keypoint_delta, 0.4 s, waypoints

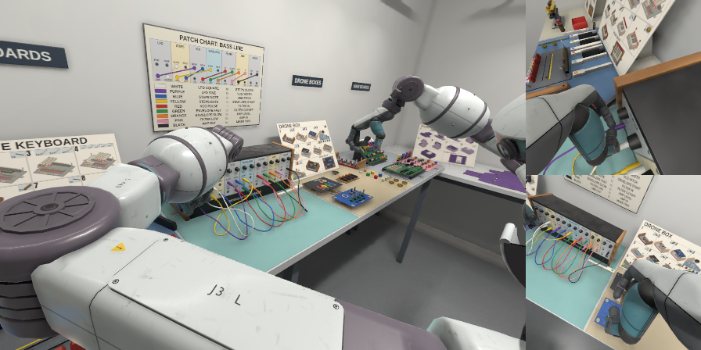R 391 215 847, 1 96 -27, -68 20 71, 8, tips 24 38 133, 26 78 135, 9 54 93. L -186 392 676, 3 88 47, 72 -34 61, 0, tips 23 -46 134, 28 -66 136, 9 -55 85. Base. Camera 450, 3 36 93, 100 -7 0

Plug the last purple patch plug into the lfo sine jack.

R499501501503499497497501503t500500500i500501500m499500500 L494501508502499502496501496t503483491i503516490m500500499 B500500500
